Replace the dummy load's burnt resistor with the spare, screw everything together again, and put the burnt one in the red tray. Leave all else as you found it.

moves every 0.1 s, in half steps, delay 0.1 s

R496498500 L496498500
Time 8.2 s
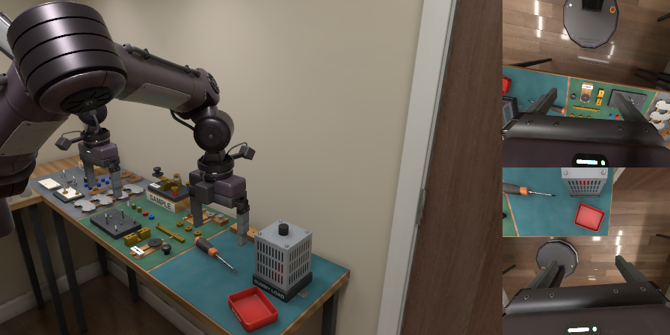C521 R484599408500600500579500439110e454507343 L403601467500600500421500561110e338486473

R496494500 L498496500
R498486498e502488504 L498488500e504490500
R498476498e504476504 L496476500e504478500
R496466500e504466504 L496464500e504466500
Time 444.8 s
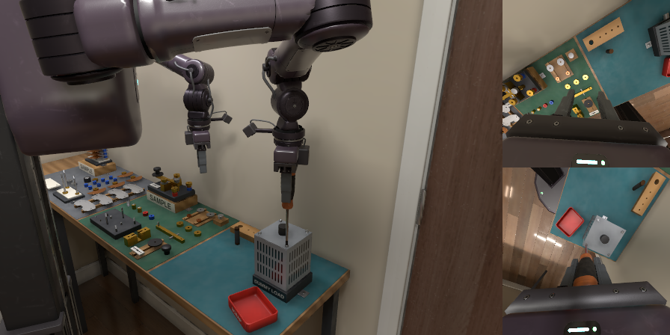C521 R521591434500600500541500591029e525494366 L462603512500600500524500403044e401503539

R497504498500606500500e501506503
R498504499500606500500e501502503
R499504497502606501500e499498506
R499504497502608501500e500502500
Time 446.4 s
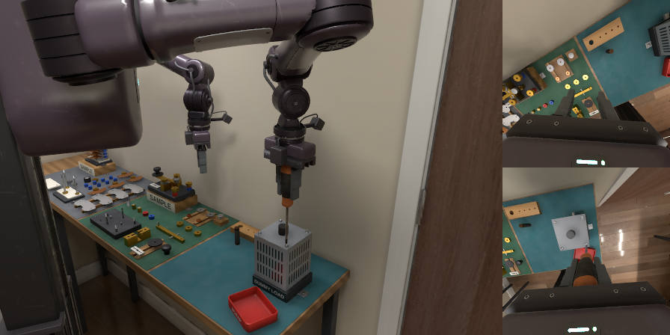C521 R522590435500600500582500442029e525492366 L462603512500600500524500403044e401503539

R497498498501394498500
R497500496501394498500
R497498494500394500500
R497498494500394500500
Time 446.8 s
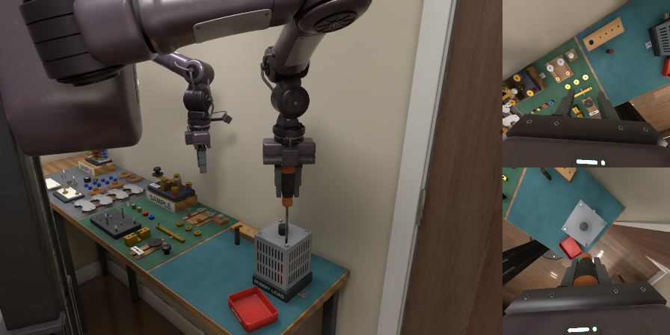C521 R521590434500600500598500521029e524487368 L462603512500600500524500403044e401503539

R497498496501394498500
R497498496501394498500e490472517
R497498496500394500500
R500498496500394500500
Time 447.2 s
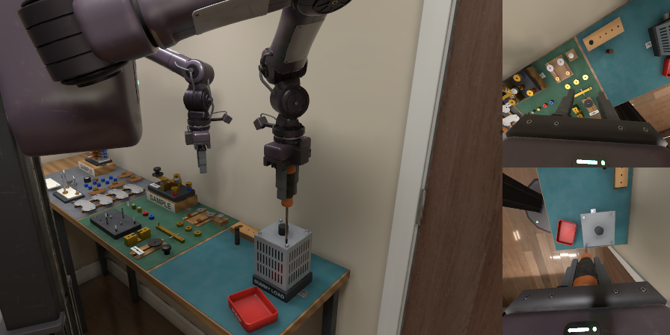C521 R521590434500600500552500586029e522481370 L462603512500600500524500403044e401503539

R500498496501394498500e488470518
R500498496501394498500
R500498496500394500500e492484514
R497498496500396500500e495494509
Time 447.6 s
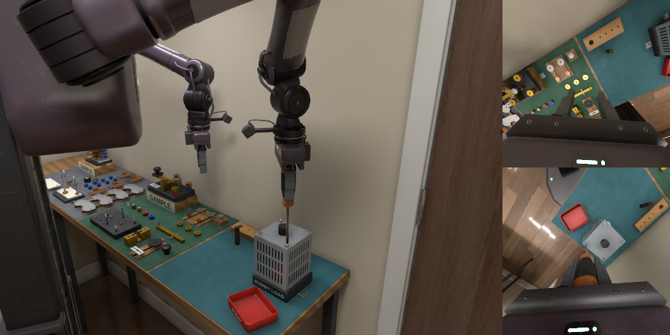C521 R521590434500600500473500596029e520475373 L462603512500600500524500403044e401503539

R500498496500396500500e500500500
R500498496500394500500e501502503
R501498498500394500500e500502504
R501498498501394498500e501504503
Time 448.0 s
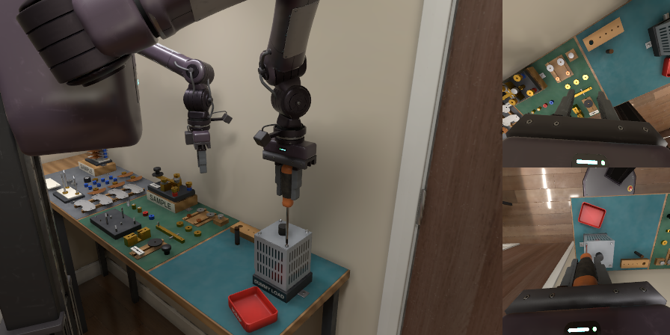C521 R522590434500600500412500547029e519475373 L462603512500600500524500403044e401503539

R501498498501394498500e500500504
R499498497500394500500e497498510
R498498499500394500500e500502504
R498498499500402500500
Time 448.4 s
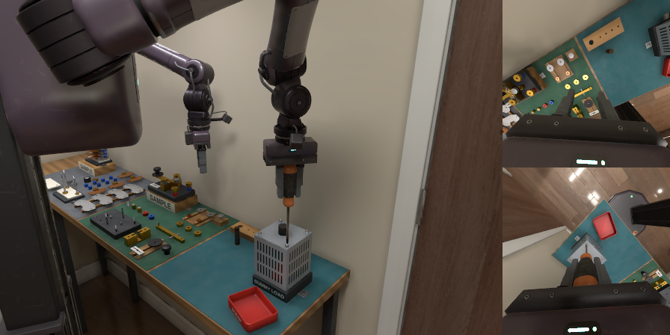C521 R522590434500600500405500467029e519475373 L462603512500600500524500403044e401503539

R499500497500438500500
hold
hold
hold
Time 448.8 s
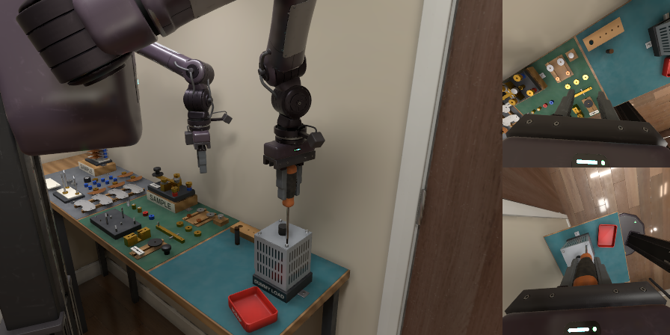C521 R522590434500600500418500443029e518473375 L462603512500600500524500403044e401503539

R499504497500502500500
R497512496500512500500
R497510496500550500500
R499502497503588499500
R498502495503602499500
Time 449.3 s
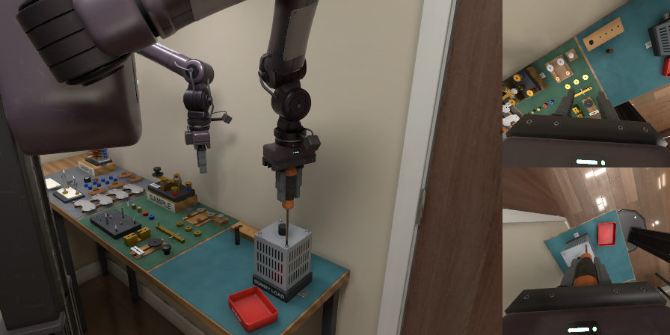C521 R522591434500600499406500467029e520477373 L462603512500600500524500403044e401503539

R497502496502606501500
R499502497500606500500
R497502496500606500500
R497502496501608498500
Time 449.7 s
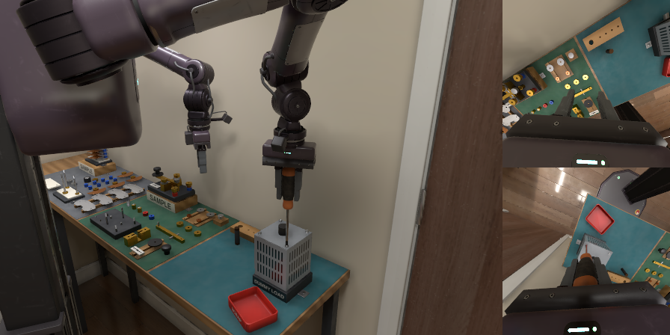C521 R522591434500600500410500545029e523485369 L462603512500600500524500403044e401503539

R497502496501608498500e507530492
R497502496500606500500
R499502497502606501500
R497502496500606500500
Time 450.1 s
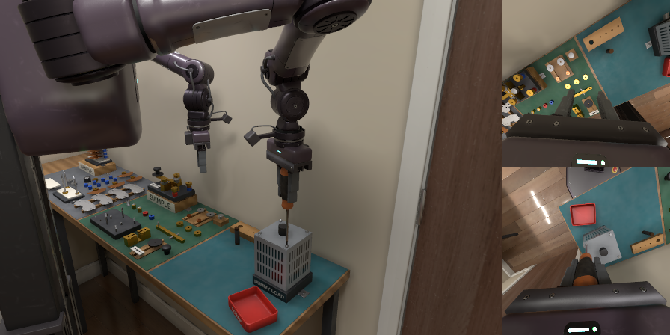C521 R521592434500600500471500596029e524491366 L462603512500600500524500403044e401503539

R497502496500606500500e503528499
R497502496500608500500e500508504
R499502497500608500500e500502504
R498502499500606500500e501506503
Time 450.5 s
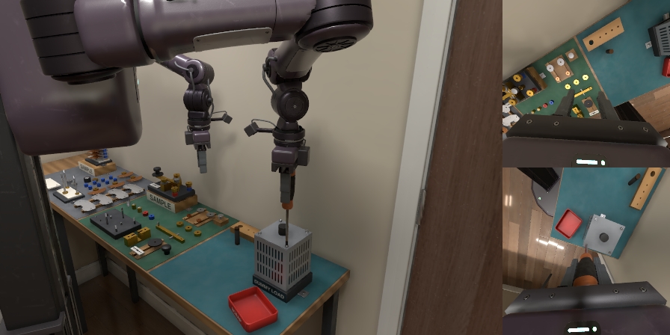C521 R521592434500600500550500587029e525494366 L462603512500600500524500403044e401503539

R498502499500606500500e500502504
R498502499500606500500e501502503
R499502497500606500500e501502503
R499502497502608501500e500506504
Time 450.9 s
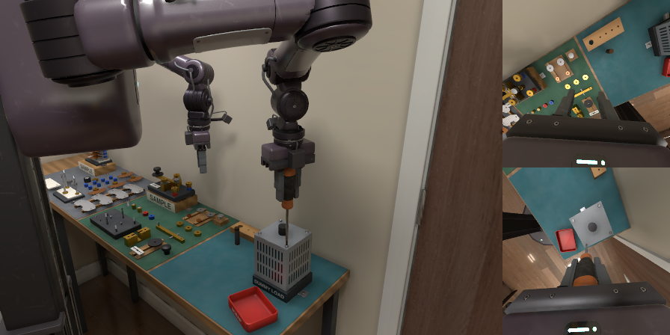C521 R521592434501600500597499523029e525494366 L462603512500600500524500403044e401503539

R499502497502606501500e499502506
R499502497502606501500e499506506
R499502497502606501500
R499502497502606501500
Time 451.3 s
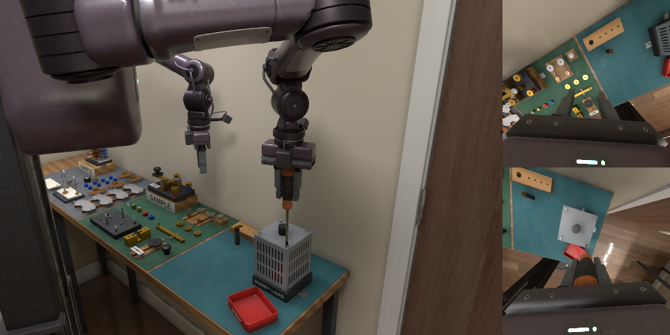C521 R522592434501600500584499445029e525496366 L462603512500600500524500403044e401502539

R499502497502598501500e502522497
R499494497502562501500
R498488499502514501500e499482502
R497488498500456500500e496464511
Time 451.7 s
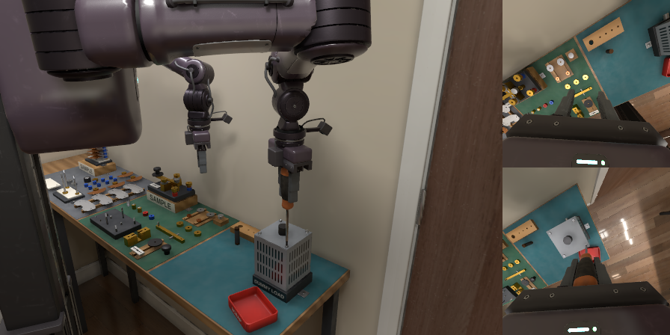C521 R522591434500600500541500409029e525497365 L462603512500600500524500403044e401502539

R497492498500412500500e496466511
R497496498500396500500e496470511
R497498496500392500500
R497500496500392500500
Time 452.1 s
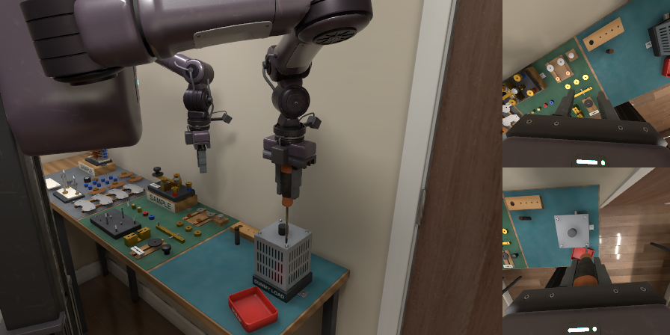C521 R522590435500600500588500452029e524490367 L462603512500600500524500403044e401503539

R498498495501392498500
R496498495501392498500
R496498495500392500500
R498498495500392500500
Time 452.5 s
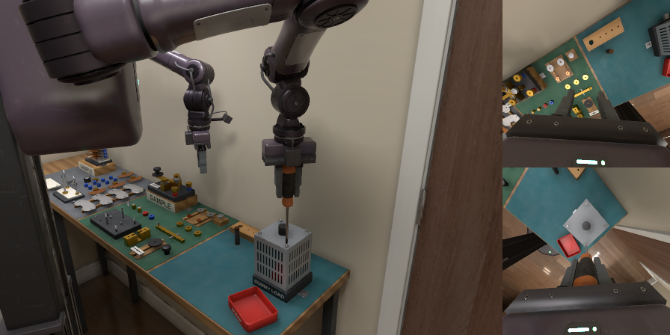C521 R521590434500600500594500533029e523485369 L462603512500600500524500403044e401503539

R497498496500392500500e490470513
R498498495501392498500
R500498496501392498500e488468518
R499498497500394500500
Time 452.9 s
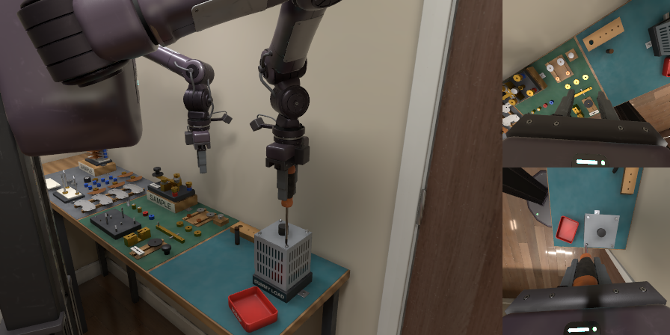C521 R521590434500600500539500592029e521478371 L462603512500600500524500403044e401503539

R500498496500394500500
R500498496500392500500e493488508
R500498496500400500500e498498503
R499498497500438500500
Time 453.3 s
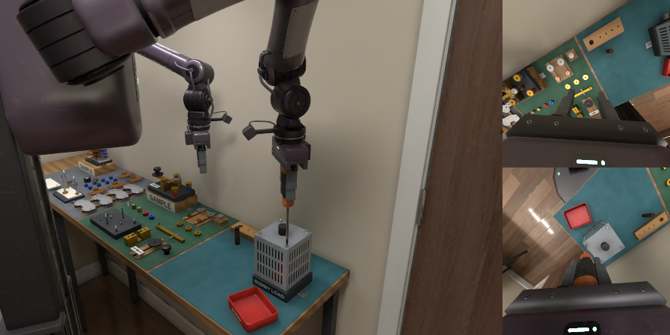C521 R522590434500600500459500591029e519475373 L462603512500600500524500403044e401503539

hold
R497498496501496498500
hold
hold
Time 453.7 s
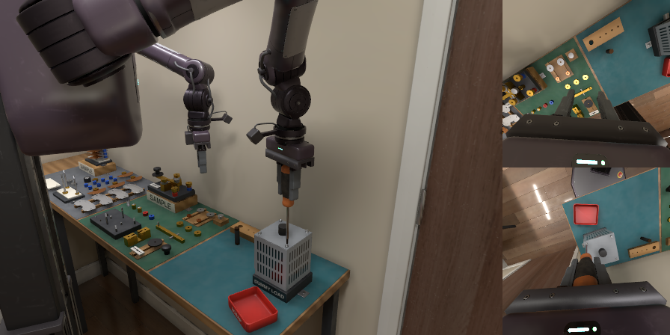C521 R522590434500600500443500582029e519474373 L462603512500600500524500403044e401503539

R499508497500504500500
R499514497501512503500
R497510498502540501500
R497502496500570500500
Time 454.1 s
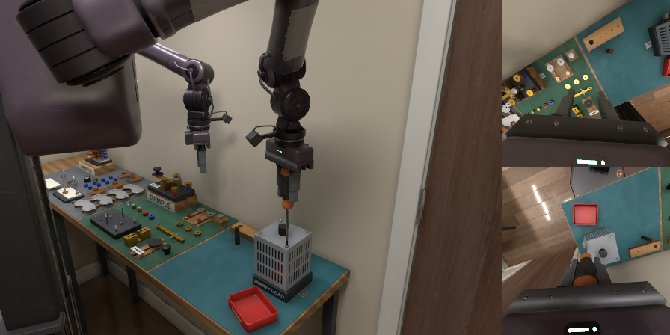C521 R522592434499600500450499587029e520477373 L462603512500600500524500403044e401503539

R497504496500582500500
R499504497500584500500
R498504499500584500500
R499502497500582500500e506524497
